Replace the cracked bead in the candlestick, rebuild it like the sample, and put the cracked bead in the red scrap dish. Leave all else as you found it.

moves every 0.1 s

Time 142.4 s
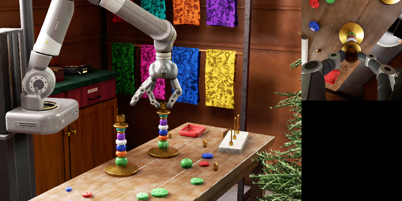C514 R512618722500600500400500502022t500475675i530618662m500521677r470618662e424505727

R500499499500470500500i500492506r500492506
R500499499500460500500i500492506r500492506
R500499500500454500500i500492505r500492505
R500499500500452500500i500492505r500492505
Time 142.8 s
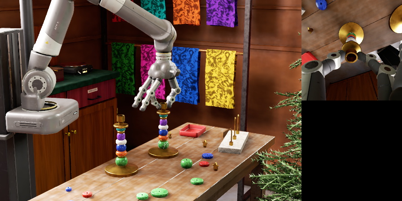C514 R512618722500600500413499451022t500475675i530610669m500521677r470610669e424505726

R500499499500452500500i500492505r500492505
R500499499500452500500i500492505r500492505
R500499500501452500500
R500499500501451500500
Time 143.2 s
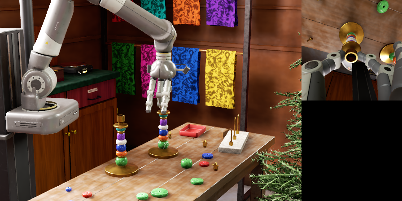C514 R513618722500600500479500402022t500475675i530600675m500521677r470600675e424505724

R500499500500451500500
R500499500500452500500
R500499500500452500500
R500499500500452500500
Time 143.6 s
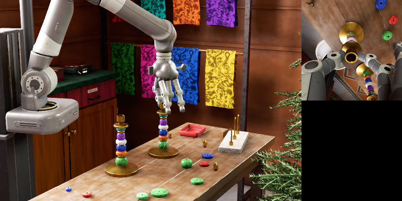C514 R513618722500600500551500414022t500475675i530599675m500521677r470599675e424505722

R500499500500452500500
R500499500500452500500
R500499500500452500500
R500499500500452500500
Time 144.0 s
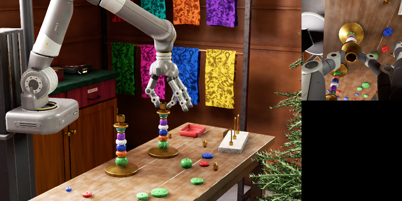C514 R513618722500600500593500462022t500475675i530599675m500521677r470599675e424505720

R500499500500452500500
R500499500500451500500
R500499500500451500500
R500499500500452500500
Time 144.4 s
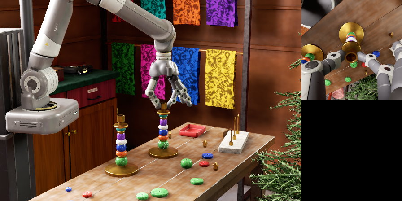C514 R513618722500600500590500544022t500475675i530599675m500521677r470599675e424505718

R500499500500452500500
R500499500500452500500
R500499500500452500500
R500499500500452500500
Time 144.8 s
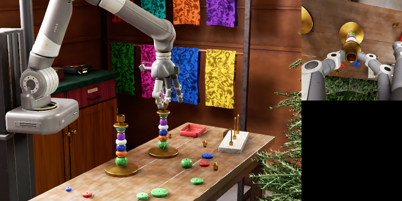C514 R513618722500600500536500593022t500475675i530599675m500521677r470599675e424505716

R500499500500452500500
R500499500499451500500
R500499500499450500500
R500499499500449500500
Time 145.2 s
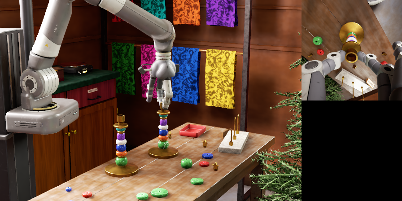C514 R513618722500600500471500596022t500475675i530599675m500521677r470599675e424505714

R500499499500450500500
R500499500500455500500
R500499500500461500500
R500499500500475500500
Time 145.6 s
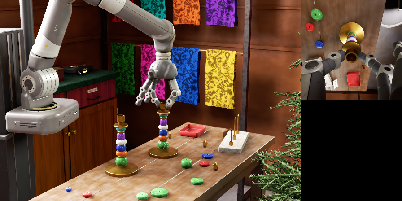C514 R512618722500600500416500555022t500475675i530599675m500521677r470599675e424506712

R500499500500491500500
hold
R500499500500500500500
hold
Rt500512496m500481493
Rt500505498m500491497
Rt500499500m500501500
Rt500498500m500502500
Rt500497500m500502500
Rt500497500m500502500
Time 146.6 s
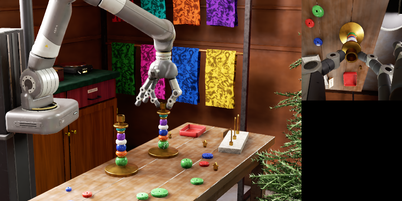C514 R513618722500600500412500548028t500472675i530599675m500524678r470599675e424506711

hold
Rt500499500i500507496m500503500r500507496
Ri500514491m500503500r500514491
R500500500500511500500t500499500i500519487r500519487
R500500500500525500500i500515490m500502500r500515490
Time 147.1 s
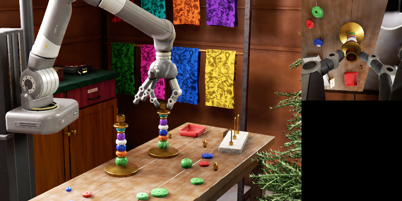C514 R512618722500600500416500554033t500471675i530612667m500527678r470612667e424506712

R500500500500538500500i500512491r500512491
R500500500500546500500i500507494r500507494
R500500500500549500500
R500500500500549500500i500502498r500502498
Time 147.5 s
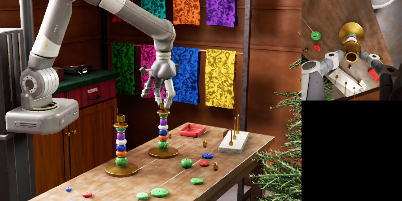C514 R513618722500600500466500594035t500470675i530622660m500528678r470622660e424505714

R500500500500548500500i500504496r500504496
R500500500500548500500
R500500500500548500500
R500500499500548500500i500503497
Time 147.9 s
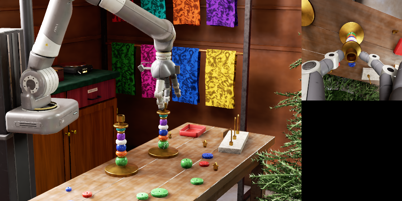C514 R513618722500600500539500592035t500470675i530622660m500528678r470622660e424505717

R500499499500548500500
R500499500500548500500
R500500500500549500500
R501500499500548500500i500503497
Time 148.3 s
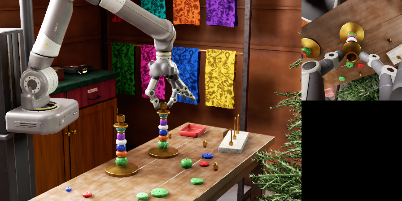C514 R513618722500600500591500540035t500470675i530621660m500528678r470622660e424505719

R501500499500548500500
R500500500500548500500
R499500500500548499500i500503497
R499500499500548499500
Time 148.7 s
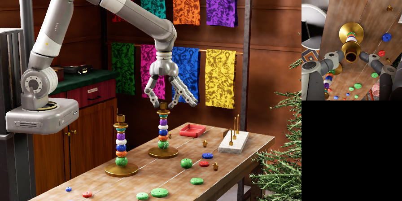C514 R513618722500600500597500477035t500470675i530620661m500528678r470622660e424505721

R499500500501548500500i500503497
R500500500501548500500i500503497
R500500500500548500500i500506494
R500499500500548500500i500507494
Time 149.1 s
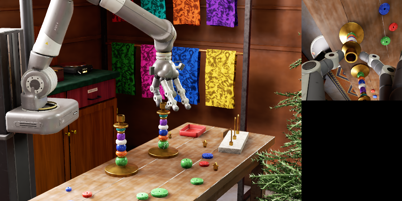C514 R513618722500600500548500412035t500470675i530618663m500528678r470622660e424505722

R500499499500548500500
R499500499500548500500i500505496
R499500500500548500500i500502498
R500500501500548500500
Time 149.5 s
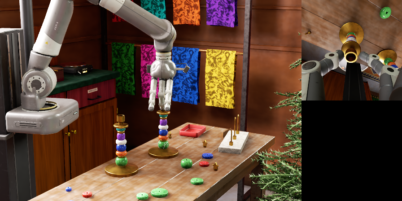C514 R513618722500600500475500403035t500470675i530624658m500528678r470622660e424505724

R500500500500548500500
R499500500500548500500e500500501
R499500500500549500500
R500500500500548500500
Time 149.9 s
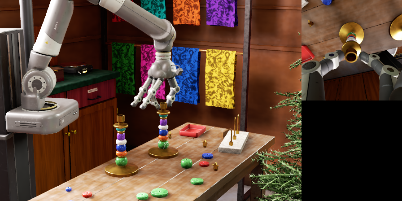C514 R512618722500600500416500446035t500470675i530624657m500528678r470622660e424505725

R500500501500546500500
R500500500500541500500
R500500500500532500500
R500500500500517500500
